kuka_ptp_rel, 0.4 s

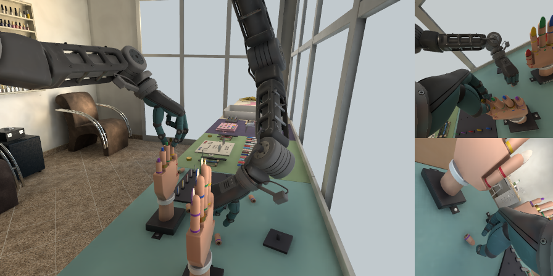R joints -12 25 -115 72 -70 -69 88, -128 -91 49, 26 -17 -95, 55 83 0, 13, tips 15 27 124, 15 67 126, 6 43 74, -10 40 66. L joints -20 18 -60 117 27 -78 -72, 32 -56 231, 0 -1 -100, 64 77 -1, 9, tips 15 -34 124, 24 -57 125, 6 -59 125, -10 -42 56. Torso joints 677. Camera -503 283 425, 72 -63 -28, -66 -75 2

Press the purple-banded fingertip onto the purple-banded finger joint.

R: PTP_REL {A1 -0.60, A2 -1.05, A3 0.30, A4 -1.62, A5 -0.11, A6 -0.13, A7 0.42}
L: PTP_REL {A1 -0.05, A2 0.16, A3 -0.05, A4 0.15, A5 -0.26, A6 -0.01, A7 0.10}
L: GRIP(0.0)
